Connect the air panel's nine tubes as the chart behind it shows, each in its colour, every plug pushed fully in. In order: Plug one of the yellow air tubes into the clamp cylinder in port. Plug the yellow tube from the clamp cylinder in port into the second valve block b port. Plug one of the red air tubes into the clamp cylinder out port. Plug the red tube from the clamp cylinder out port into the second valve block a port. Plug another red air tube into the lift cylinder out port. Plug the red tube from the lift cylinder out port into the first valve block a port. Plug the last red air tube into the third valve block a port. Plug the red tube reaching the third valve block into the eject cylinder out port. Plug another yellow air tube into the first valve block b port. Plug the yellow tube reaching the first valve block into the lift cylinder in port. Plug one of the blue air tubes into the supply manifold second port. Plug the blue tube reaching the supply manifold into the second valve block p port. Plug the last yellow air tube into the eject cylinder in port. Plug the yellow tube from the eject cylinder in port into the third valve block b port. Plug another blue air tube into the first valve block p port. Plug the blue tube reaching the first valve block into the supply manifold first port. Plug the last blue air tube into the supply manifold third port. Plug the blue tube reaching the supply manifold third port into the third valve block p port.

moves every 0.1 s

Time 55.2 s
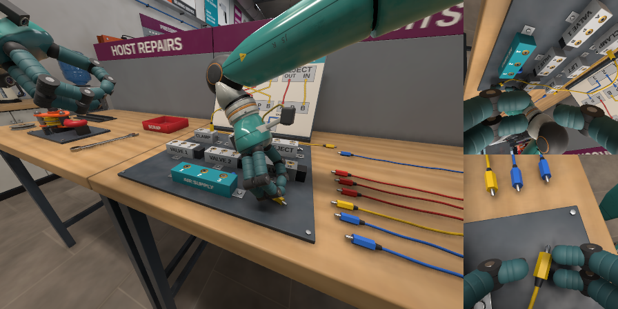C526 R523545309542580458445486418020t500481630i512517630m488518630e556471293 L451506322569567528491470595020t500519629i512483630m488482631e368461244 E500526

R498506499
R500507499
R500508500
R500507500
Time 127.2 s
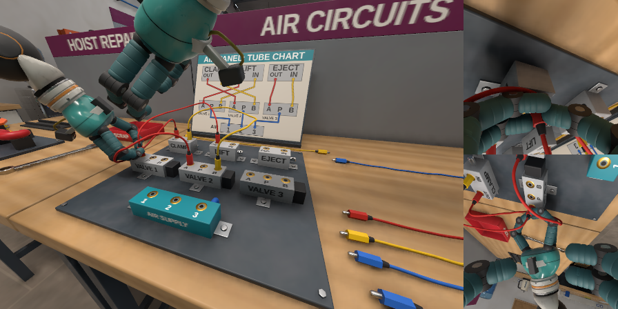C526 R471505313437567539476530408041t500471631i512529633m488529633e581452290 L447539339547583531480476595000t500510630i512500627m488487632e378469262 E500526

Rt500484514 L500500500t500510501m500494499
R500498500i500507507m500507506 L501498500500500500500t500510502i500484503m500494499
R502492501m500502502 L501497499t500504500i500487503m500497500
R505486501500499499500 L500494499t500500499i500489502
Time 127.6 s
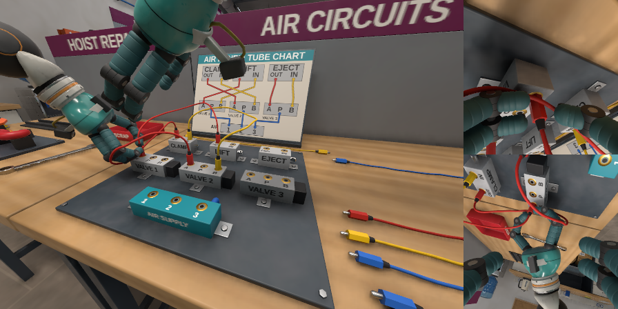C526 R471502314437567539476531408073t500454646i512544647m488544646e582450290 L447538339547583531480476595021t500520630i512481630m488481631e378469262 E500526

R516483503499497496500 L498487498501500499500i500492502
R529485506499495493500e521475486 L494480496502500499500i500498501m500501500
R541490509498494491500e528478483 L490472493i500504500
R548496510497493490500e532486482 L489466492500501500500i500505499
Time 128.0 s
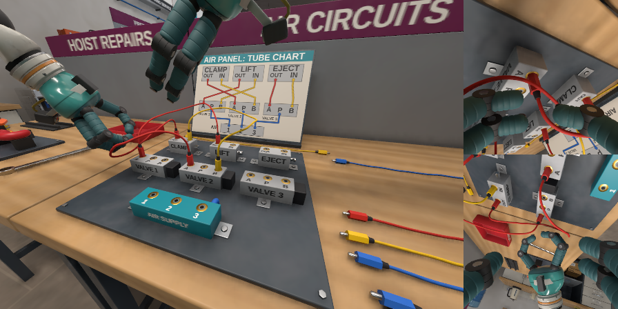C526 R486497317442574533486531406073t500455645i512544647m488545647e590441284 L444528337547582532480474595021t500519629i512479631m488482631e376464258 E500526

R551501511497492489500e531494483 L489461491i500504499
R551499511498491489500 L492456491499501502500i500503500
R551499510497491488500 L503460489497503506500
R551500510497492488500 L518468487495506511500i500501500
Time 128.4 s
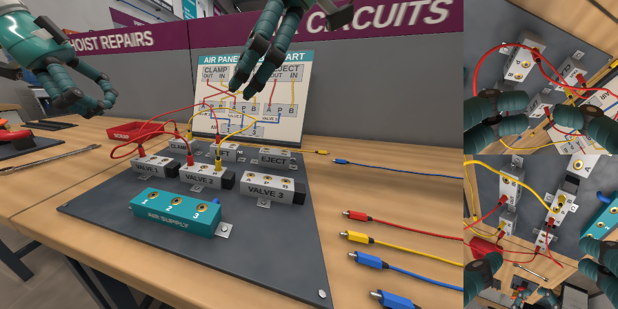C526 R508497321452584524503529404073t500455645i512544647m488545647e603440277 L443510333543586528485476596019t500519629i512482631m488482631e374456254 E500526

R551500511498492489500 L533476486493510516500e523481529
R552500512498492489500 L545482484491512521500e536482543
R552500511497492488500 L549484482490512523500e547483548
R551499511497492488500 L549485482490512523500e556482546
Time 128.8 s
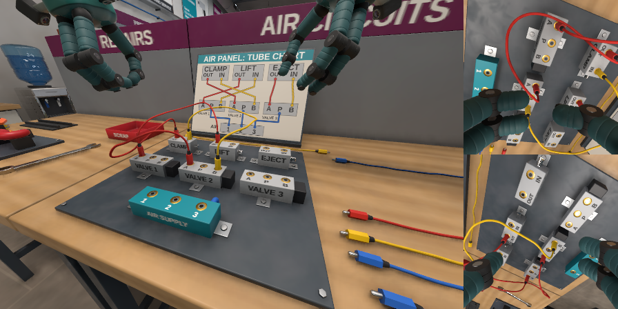C526 R528497325462591516517524405073t500455645i512544647m488545647e611441272 L458502326522597513505485599019t500519629i512482631m488482631e388448270 E500526

R550499511498492488500 L547485482490512522500e562480541
R551501510498492488500 L543488484491511520500
R551501510498492488500 L533491488493509515500
R551498511498492489500 L520494493496506510500
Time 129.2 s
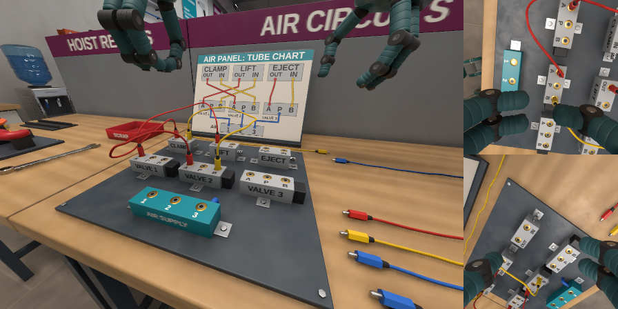C526 R554496331479597509535517408073t500455645i512544647m488545647e614441268 L477496319492600499524503597019t500519629i512482631m488482631e413441284 E500526

R549499511498492489500e502497497 L508498496
R549500511498492488500e500496498
R550499510498492488500 L500500500500500500500
R551499510498492488500
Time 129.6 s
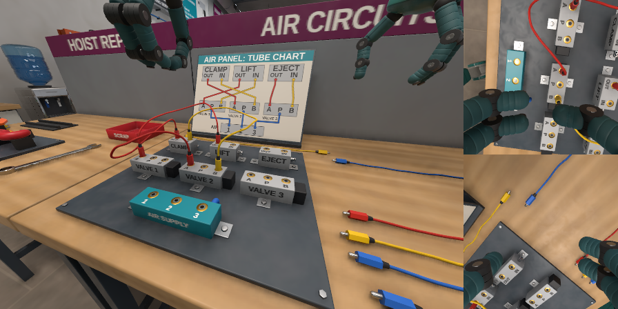C526 R577496336495600505548507412073t500455645i512544647m488545647e616440267 L478496318489599499525504597019t500519629i512482631m488482631e417440285 E500526

R550501510498493488500
R546501510498493489500 L500501500
R536500508498494491500
R524500505499496494500
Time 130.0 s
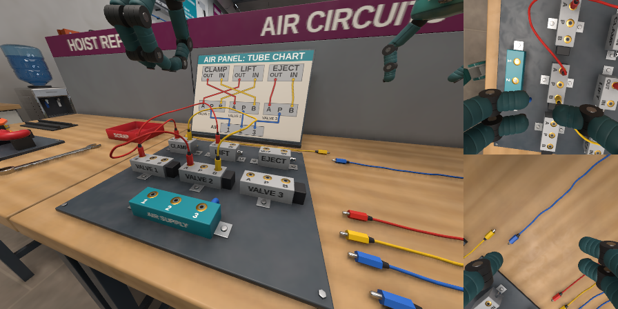C526 R594496339507600502556498417073t500455645i512544647m488545647e615441268 L478496318489599499525504597019t500519629i512482631m488482631e417440285 E500526

R512500502
R504500501
hold
hold
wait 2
